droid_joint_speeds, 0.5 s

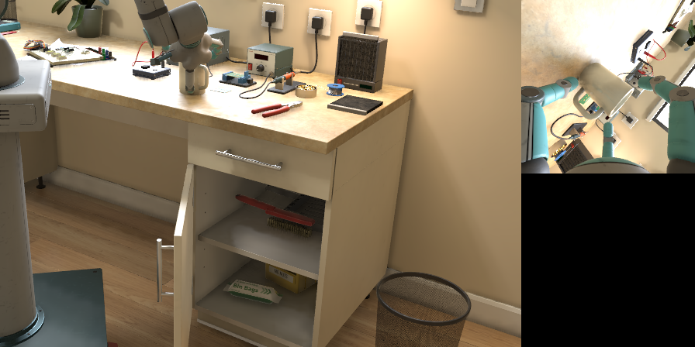R joints -19 24 17 117 -77 -47 27, 524 371 851, 16 81 -57, 12 56 82, 119, tips 0 -69 179, 60 35 179, -60 35 179. Camera 233 -1440 1267, 25 89 -37, 97 -25 5

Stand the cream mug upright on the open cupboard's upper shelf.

[-0.07, 0.08, 0.02, -0.08, 0.09, 0.02, -0.04, 0.43, 0.000, 0.018, 0.000, -0.014, -0.009, 0.000, 0.013, -0.007, 0.000]
